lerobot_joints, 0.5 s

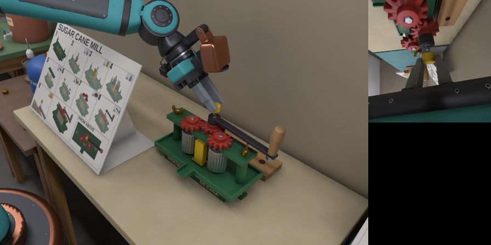R joints 28 -2 105 -39 46 60, 624 -417 203, 27 -66 -70, 93 38 0, 23. Base. Camera 172 -875 591, 51 64 -57, 80 -60 4
{"j1.pos": 28.2, "j2.pos": -2.2, "j3.pos": 104.7, "j4.pos": -39.2, "j5.pos": 46.1, "j6.pos": 59.6, "grip.pos": 21, "forward.pos": 0.0, "left.pos": 0.0, "turn_left.pos": 0.0}

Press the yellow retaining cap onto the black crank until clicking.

{"j1.pos": 28.0, "j2.pos": -2.2, "j3.pos": 104.9, "j4.pos": -39.3, "j5.pos": 46.1, "j6.pos": 59.9, "grip.pos": 0, "forward.pos": 0.0, "left.pos": 0.0, "turn_left.pos": 0.0}
